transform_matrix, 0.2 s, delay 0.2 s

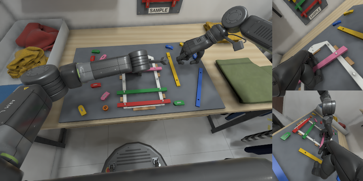R 483 -285 95, -1 1 -100, 5 100 0, 14, tips 17 26 106, 17 68 107, 6 43 74, -10 40 66, -21 39 59. L 526 -68 19, 6 0 -100, -100 1 -6, 6, tips 18 -32 107, 18 -61 108, 6 -45 62, -10 -43 56, -22 -42 50. Base. Head -5 54. Camera 104 -10 521, 51 -5 -86, -9 -100 1
right matrix: -0.999 0.049 -0.006 0.483 0.049 0.999 0.005 -0.285 0.006 0.005 -1.000 0.095; gripper: 0.014; thumb: 0.017 0.026 0.106; index: 0.017 0.068 0.107; middle: 0.006 0.043 0.074; ring: -0.010 0.040 0.066; little: -0.021 0.039 0.059
left matrix: -0.013 -0.998 0.060 0.526 -1.000 0.012 -0.004 -0.068 0.003 -0.060 -0.998 0.019; gripper: 0.006; thumb: 0.018 -0.032 0.107; index: 0.018 -0.061 0.108; middle: 0.006 -0.045 0.062; ring: -0.010 -0.043 0.056; little: -0.022 -0.042 0.050
base: 0.000 0.000 0.000
head: -0.093 0.945

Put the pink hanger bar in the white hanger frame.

right matrix: -1.000 0.007 -0.001 0.531 0.007 1.000 0.002 -0.256 0.001 0.002 -1.000 0.068; gripper: 0.015; thumb: 0.018 0.025 0.107; middle: 0.006 0.044 0.074
left matrix: -0.013 -0.998 0.060 0.527 -1.000 0.012 -0.004 -0.068 0.003 -0.060 -0.998 0.017; gripper: 0.012; thumb: 0.017 -0.026 0.107; index: 0.018 -0.066 0.108; middle: 0.006 -0.045 0.063; ring: -0.010 -0.044 0.055; little: -0.021 -0.042 0.050
head: -0.093 0.944
